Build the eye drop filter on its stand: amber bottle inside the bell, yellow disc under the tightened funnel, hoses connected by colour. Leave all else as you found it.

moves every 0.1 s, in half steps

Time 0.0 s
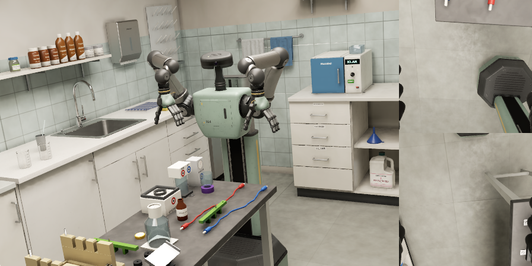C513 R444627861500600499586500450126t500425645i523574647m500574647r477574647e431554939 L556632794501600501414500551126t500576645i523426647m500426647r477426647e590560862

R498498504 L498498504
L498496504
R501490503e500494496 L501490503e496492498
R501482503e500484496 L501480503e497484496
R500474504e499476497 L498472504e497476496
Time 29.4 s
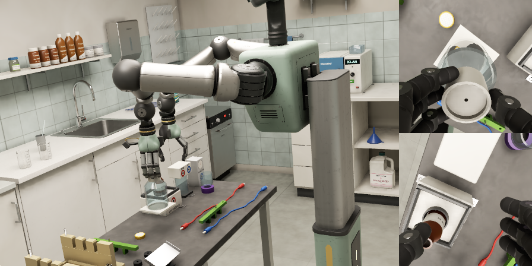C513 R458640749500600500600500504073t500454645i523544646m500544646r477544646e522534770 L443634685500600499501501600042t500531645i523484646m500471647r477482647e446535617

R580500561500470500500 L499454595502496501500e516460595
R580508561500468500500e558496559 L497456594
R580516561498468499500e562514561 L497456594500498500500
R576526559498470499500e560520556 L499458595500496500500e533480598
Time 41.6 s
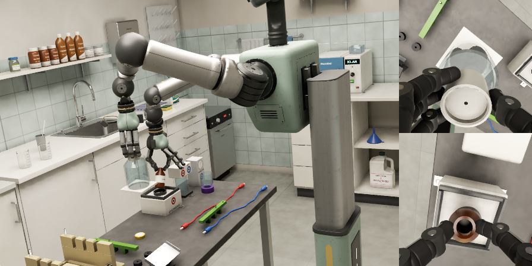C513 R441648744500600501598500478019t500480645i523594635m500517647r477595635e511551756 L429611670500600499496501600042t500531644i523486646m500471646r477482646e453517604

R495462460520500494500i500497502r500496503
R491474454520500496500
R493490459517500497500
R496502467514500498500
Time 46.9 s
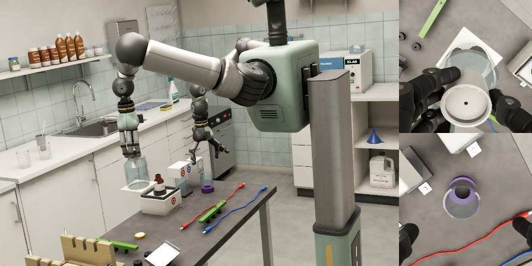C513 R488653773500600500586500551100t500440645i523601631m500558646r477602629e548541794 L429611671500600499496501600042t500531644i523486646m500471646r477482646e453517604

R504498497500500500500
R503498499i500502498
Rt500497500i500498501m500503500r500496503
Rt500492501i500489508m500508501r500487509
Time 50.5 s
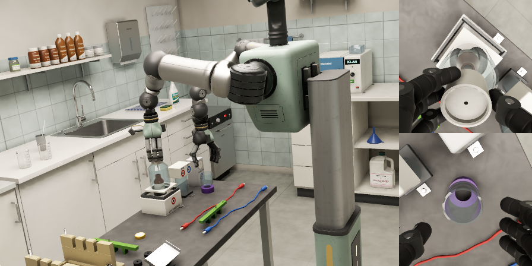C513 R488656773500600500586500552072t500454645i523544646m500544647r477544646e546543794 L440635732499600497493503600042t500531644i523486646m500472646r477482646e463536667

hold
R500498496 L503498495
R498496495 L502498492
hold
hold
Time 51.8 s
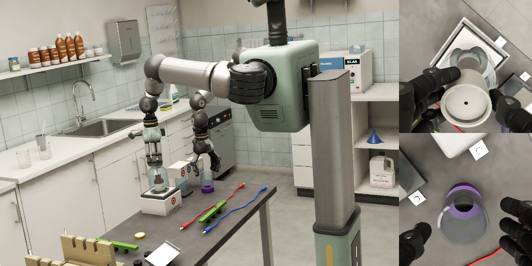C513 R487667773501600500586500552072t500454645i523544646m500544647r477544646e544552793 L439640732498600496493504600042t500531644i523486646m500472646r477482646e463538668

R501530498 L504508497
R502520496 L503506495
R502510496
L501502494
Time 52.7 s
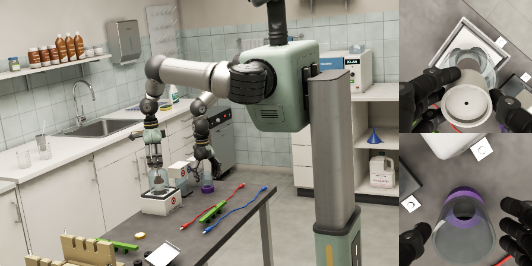C513 R487674773500600500586500552072t500454645i523544646m500544647r477544646e543556792 L439641732498600496493504600042t500531645i523486646m500472646r477482646e463539668

hold
L502496496
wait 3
L502502496500502500500t500487497i500505498m500507499r500510496
L500504496t500496499i500502499m500502499r500503499
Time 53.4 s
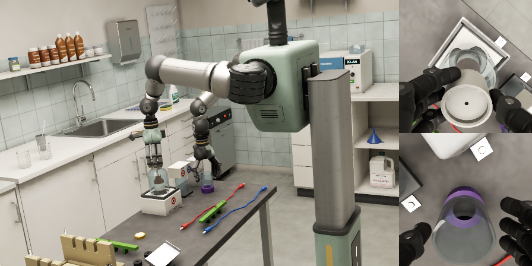C513 R487674773500600500586500552072t500454645i523544646m500544647r477544646e543555792 L439641732498600496494504600042t500532645i523486646m500472646r477482646e463539669

L501502494500502500500t500501500i500499500m500499500r500499500
L501502494500502500500
Li500498500m500499500r500499500
L502500496t500501500m500499500r500499500
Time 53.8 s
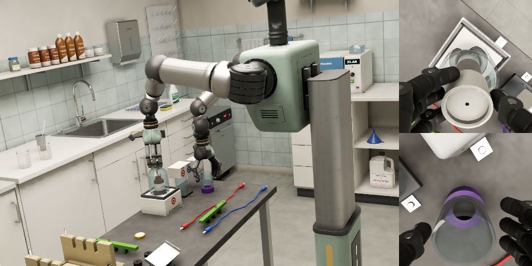C513 R487674773500600500586500552072t500454645i523544646m500544647r477544646e543555792 L439641732498600496495504600045t500534645i523485646m500471646r477480646e463539669

L502484496500498500500t500503500i500496500m500496500r500496500
L503462495502496501500t500507500i500489500m500493500r500489500
L502438492502490501500t500511500i500483501m500490501r500481500
L500428482501482498500i500480501m500490501r500483500
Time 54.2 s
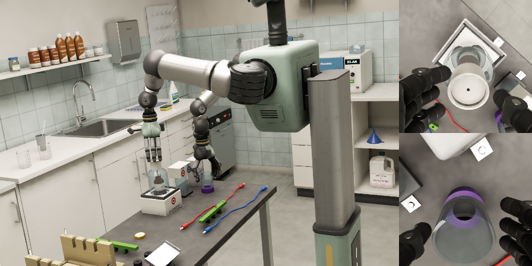C513 R487674773500600500586500552072t500454645i523544646m500544647r477544646e543555792 L439634732498600497491503600056t500539645i523476646m500465646r477472647e463535666

L495444460501474498500t500505500m500494500r500489500
L488472438501466498500t500501500m500498500
L482498427501462498500t500498500m500501500r500499500
L482516422501462498500m500502500
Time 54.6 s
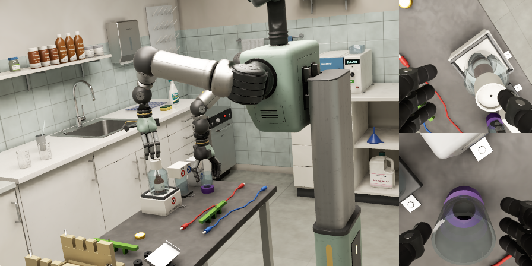C513 R487674773500600500586500552072t500454645i523544646m500544647r477544646e543555792 L436628719500600497464503593066t500543645i523462647m500460647r477461647e456530654

L484526423500464500500t500497500
L486530429500464500500
L488534432500462500500
L488538434501462498500
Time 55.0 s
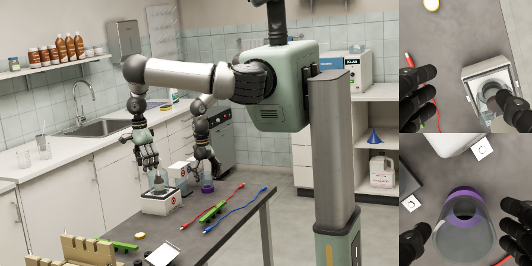C513 R487674773500600500586500552072t500454645i523544646m500544647r477544646e543555792 L432635703501600498439502579062t500541645i523462647m500461647r477461647e449535639

L487540436501464498500
L487544436500462500500
L486546438500462500500
L488548438500464500500e491528458
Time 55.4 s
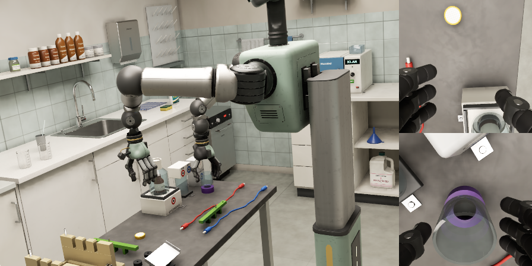C513 R487674773500600500586500552072t500454645i523544646m500544647r477544646e543555792 L429645690502600498419502559062t500541645i523462647m500461647r477461647e446542627

L488548441502464501500
L490550442502462501500
L489554446500462500500
L489556448500464500500
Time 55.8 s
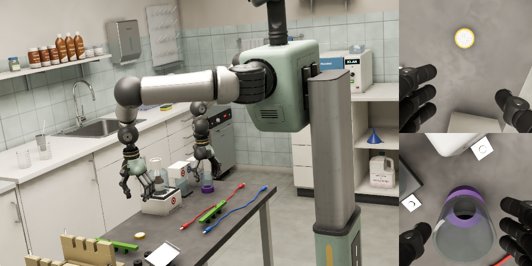C513 R487674773500600500586500552072t500454645i523544646m500544647r477544646e543555792 L427655679502600499407502537062t500541645i523462647m500461647r477461647e445548617

L490560451500464500500
L491560458502464501500
L494560466502466501500
L496554476499470502500
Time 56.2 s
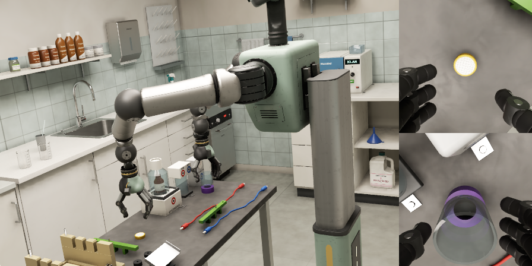C513 R487674773500600500586500552072t500454645i523544646m500544647r477544646e543555792 L424670669502600500400502508062t500541645i523462647m500461647r477461647e445557610

L500540487499478502500
L502526496502486501500
L503512499502492501500
hold
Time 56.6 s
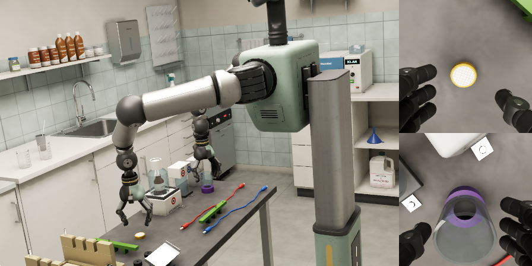C513 R487674773500600500586500552072t500454645i523544646m500544647r477544646e543555792 L424676668501600501400501498062t500541645i523462647m500461647r477461647e446562610

hold
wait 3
L502498501
L504498502
hold
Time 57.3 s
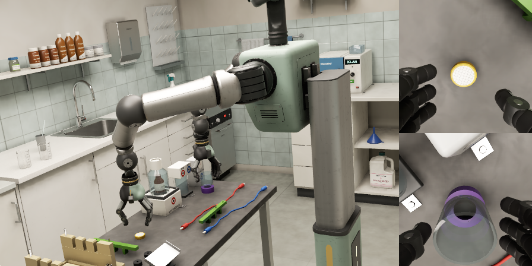C513 R487674773500600500586500552072t500454645i523544646m500544647r477544646e543555792 L424676669501600501400501498062t500541645i523462647m500461647r477461647e446562610

hold
hold
L504516500t500497500i500504500m500504500r500503500
L508534502498500499500t500495500i500505500m500505500r500505500
L507548503m500505500e502526532
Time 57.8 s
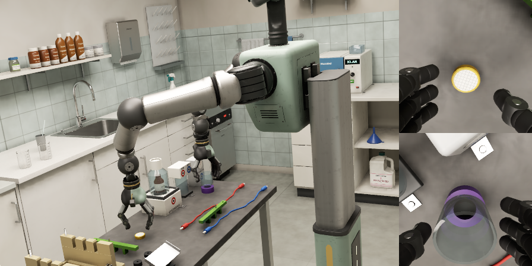C513 R487674773500600500586500552072t500454645i523544646m500544647r477544646e543555792 L425681669501600500400501498057t500539645i523465647m500464647r477464647e446564612

L504552502t500499500i500501500m500501500r500501500
L503542499t500494499i500503499m500503499r500503499
L504528497t500499500i500501500m500502500r500501500
L503514499t500497500i500502500r500502500
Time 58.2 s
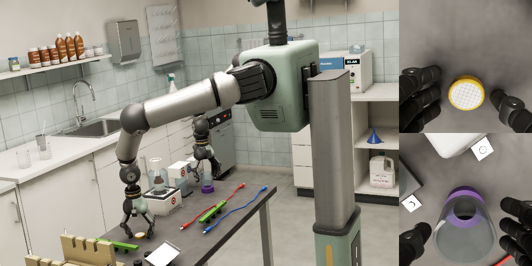C513 R487674773500600500586500552072t500454645i523544646m500544647r477544646e543555792 L425689669502600500400502498051t500535645i523467646m500466646r477466646e446569615

Lt500490499i500506500m500506500r500505500
Lt500500501i500500501m500501500r500501500
Li500499500m500499500
Lt500500501i500502500m500501500r500501500
Lt500496500i500505500m500505500r500505500
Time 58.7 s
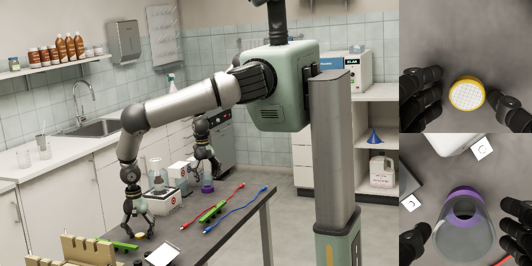C513 R487674773500600500586500552072t500454645i523544646m500544647r477544646e543555792 L425689669501600500400501498046t500532645i523468647m500468646r477468646e447569616

Lm500505500
Lt500495500i500505500m500505500
Li500505500m500505500r500504500
Lt500495500i500505500m500505500r500504500
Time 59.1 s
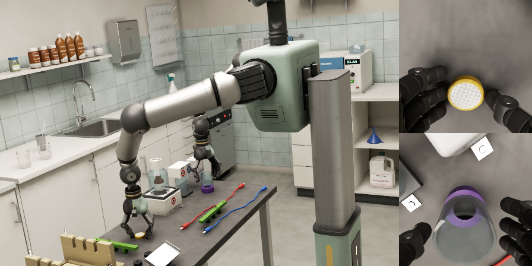C513 R487674773500600500586500552072t500454645i523544646m500544647r477544646e543555792 L425689669501600500400501498037t500529645i523473647m500474646r477473646e447569616

Lt500495500i500505500m500505500r500504500
Lt500500501i500505500m500500501r500504500
Lt500501500i500505500m500499500r500504500
Li500505500r500504500
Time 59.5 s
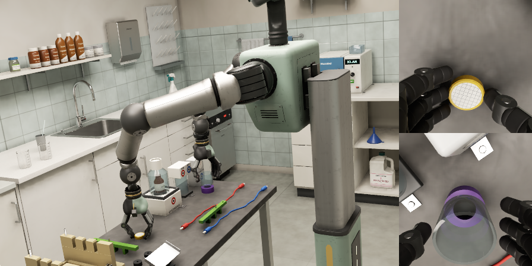C513 R487674773500600500586500552072t500454645i523544646m500544647r477544646e543555792 L425689669501600500400501498035t500528645i523479647m500476647r477478646e447569616

Li500505500r500504500
Li500505500r500504500
Li500505500r500504500
Li500505500r500504500
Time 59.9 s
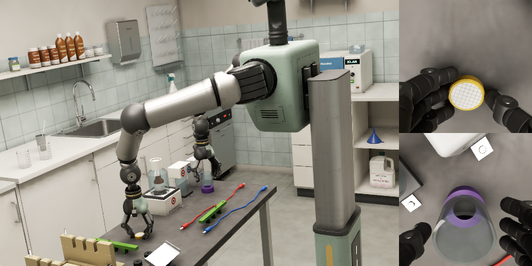C513 R487674773500600500586500552072t500454645i523544646m500544647r477544646e543555792 L425689669501600500400501498036t500529645i523484647m500475647r477482646e447569616

Li500505500r500504500
Li500505500r500504500
Li500505500r500504500
Li500505500r500504500
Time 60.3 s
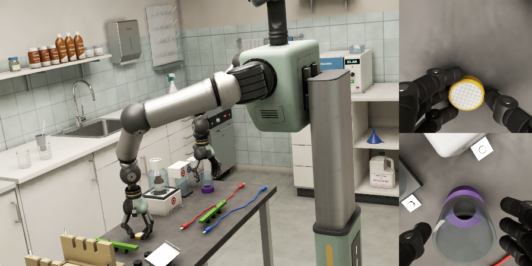C513 R487674773500600500586500552072t500454645i523544646m500544647r477544646e543555792 L425689669501600500400501498036t500529645i523489647m500475647r477487646e447569616

Li500505500r500504500
Li500505500r500504500
Li500505500r500505500
Lr500505500
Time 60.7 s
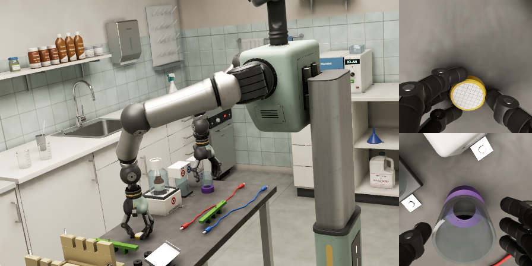C513 R487674773500600500586500552072t500454645i523544646m500544647r477544646e543555792 L425689669501600500400501498037t500530645i523493647m500475647r477492647e447569616

Lr500505500
Lt500497499i500502499m500502499r500501499
Lt500493498i500504498m500504499r500502498
Lt500488497i500506497m500506498r500504497
L502500496m500505499
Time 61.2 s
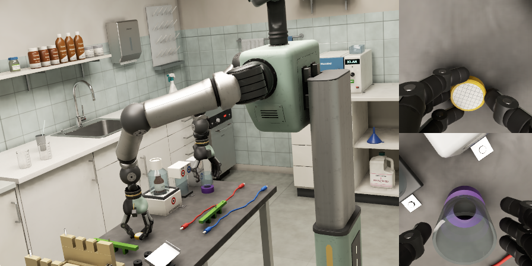C513 R487674773500600500586500552072t500454645i523544646m500544647r477544646e543555792 L425689669501600500400501498033t500529644i523494646m500477646r477492646e447569616

L504486497
L503466499500498500500
L504438502500492500500m500505499r500505498
L505416504500484500500
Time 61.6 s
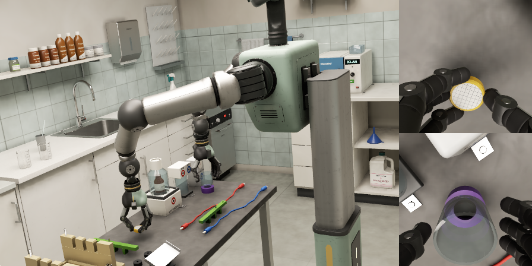C513 R487674773500600500586500552072t500454645i523544646m500544647r477544646e543555792 L425680670501600500400501494032t500527644i523495646m500477646r477492646e446566613

L505404509500480500500
L507400519500478500500e494452499
L509402527498476499500e497452510
L510406534498476499500
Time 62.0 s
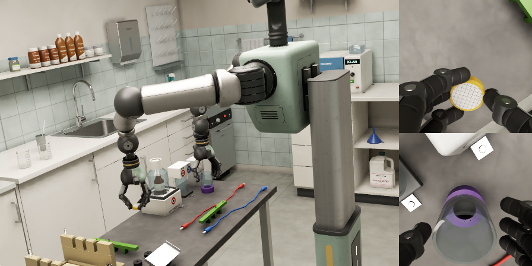C513 R487674773500600500586500552072t500454645i523544646m500544647r477544646e543556792 L426662673501600500402501479032t500527644i523495646m500477646r477492646e445555610

L512408548500478500500
L518416555500478500500e501444549
L520422565500478500500e504428564
L520428574500478500500e508442575
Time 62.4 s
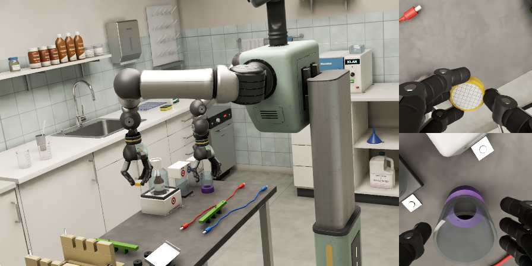C513 R487674773500600500586500552072t500454645i523544646m500544647r477544646e543556792 L429641687500600500408500460032t500527644i523495646m500477646r477492646e445543619

L522440579499476497500e514452582
L523450585499476497500e517464588
L523458591500478500500e521478590
L524468594500478500500e528478594
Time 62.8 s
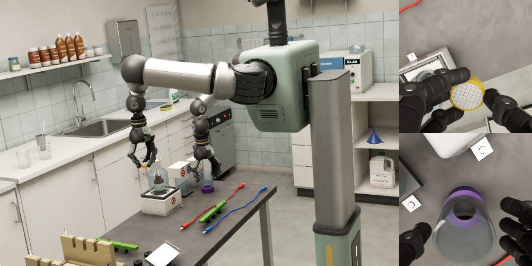C513 R487674773500600500586500552072t500454645i523544646m500544647r477544646e543555792 L434631707501600500417501445032t500527644i523495646m500477646r477492646e449534636

L525478596500478500500e534492601
L526488593499478502500e537506598
L524500583502480501500
L519506571502482501500
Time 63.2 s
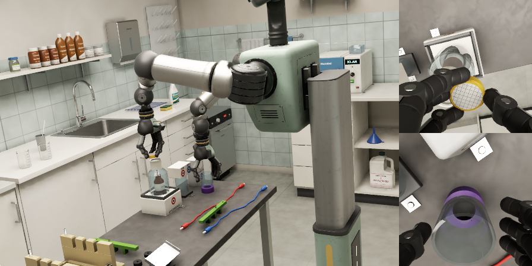C513 R487674773500600500586500552072t500454645i523544646m500544647r477544646e543555792 L438629727501600500427500432032t500527644i523495646m500477646r477492646e456534656

L512512548500488500500
L508512529500492500500
L505508509
hold
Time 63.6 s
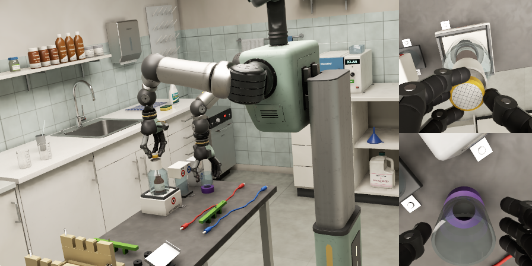C513 R487674773500600500586500552072t500454645i523544646m500544647r477544646e543555792 L440632733501600499430500428032t500527644i523495646m500477646r477492646e461537665

L501498494502500501500
hold
L502498496
Li500503499
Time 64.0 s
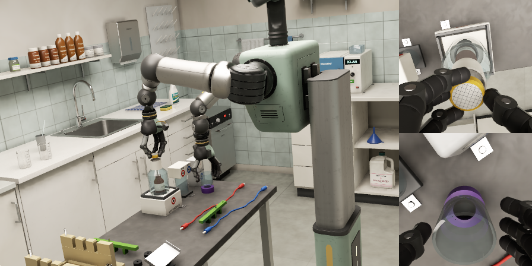C513 R487674773500600500586500552072t500454645i523544646m500544647r477544646e543555792 L440632733500600500430500428032t500527644i523495646m500477646r477492646e460537664

hold
L503500495
hold
L501498494
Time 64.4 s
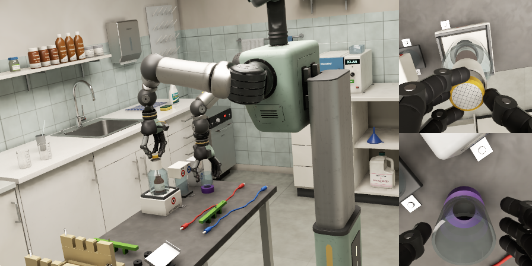C513 R487674773500600500586500552072t500454645i523544646m500544647r477544646e543555792 L440632733500600500430500428032t500527644i523495646m500477646r477492646e460538664

hold
hold
hold
L502508496
L502516496
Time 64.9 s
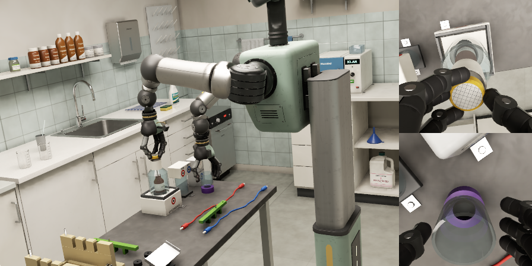C513 R487674773500600500586500552072t500454645i523544646m500544647r477544646e543555792 L440632733500600500430500428032t500527644i523495646m500477646r477492646e460538664

L503516495
L502512496
L502506496
hold
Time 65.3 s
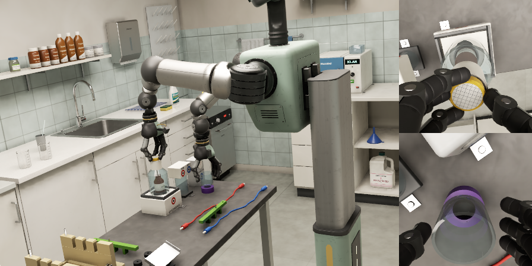C513 R487674773500600500586500552072t500454645i523544646m500544647r477544646e543555792 L440635733500600500430500428032t500527644i523496646m500477646r477493646e460539664

hold
L501498498
hold
L502500496
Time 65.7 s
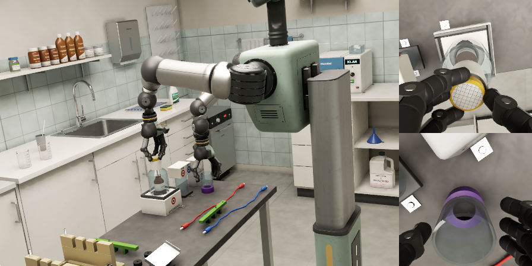C513 R487674773500600500586500552072t500454645i523544646m500544647r477544646e543556792 L440635733500600500430500428032t500527644i523495646m500477646r477493646e460539665

hold
L502498496
hold
L502498496
hold
Ri500499500m500499500r500499500
Rt500504500i500496500m500496500r500496500 Lt500496499i500501499m500503499r500502499
Rt500505500i500495500m500495500r500495500 Lt500501500i500499500m500499500r500499500
